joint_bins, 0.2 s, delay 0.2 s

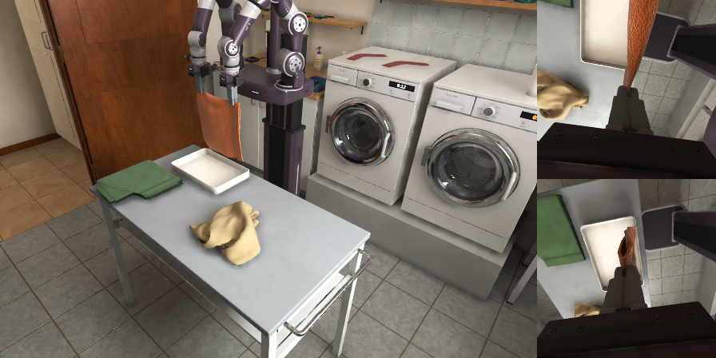R joints -16 -4 29 121 0 34 -74, 318 -115 1174, 0 0 -100, -100 -1 0, 4. L joints -22 -4 31 119 0 36 113, 314 89 1174, -1 1 -100, -100 -1 1, 4. Torso joints 890. Base. Camera 1323 1196 1727, -63 -56 -54, -67 74 2

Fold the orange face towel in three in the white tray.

128 128 128 128 128 128 128 0 128 128 128 128 128 128 128 0 128 128 128 128
